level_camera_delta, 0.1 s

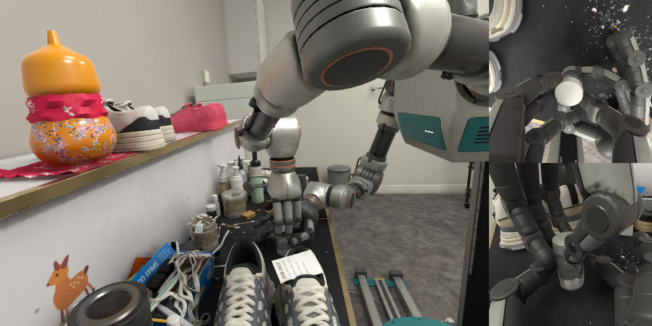R 71 334 601, -59 17 -79, -80 0 60, 24, tips 0 -23 144, 23 78 145, 0 19 146, -23 77 145. L 76 304 596, 0 100 0, -6 0 100, 22, tips 0 18 143, 23 -18 147, 0 -21 147, -23 8 140. Camera 373, -2 22 98, 100 8 0

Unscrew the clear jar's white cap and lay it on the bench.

R500502501500500500486t500530485i500500500m500455471r500500500 L499498503500449500485t500473486i500520493m500521493r500500500
